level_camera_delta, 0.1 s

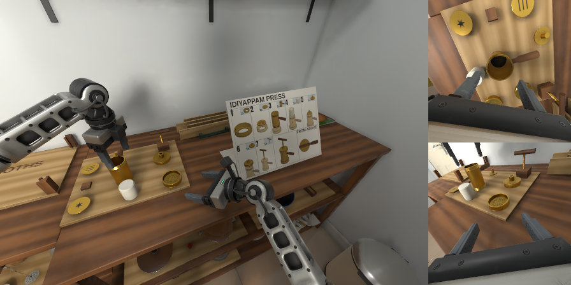R -54 428 331, -81 40 42, 46 0 89, 88. L -314 346 386, -6 100 4, 12 -3 99, 76. Base. Camera 482, 0 61 80, 100 0 0

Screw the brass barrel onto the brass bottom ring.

R500500500 L479494500497475495500 B500500500
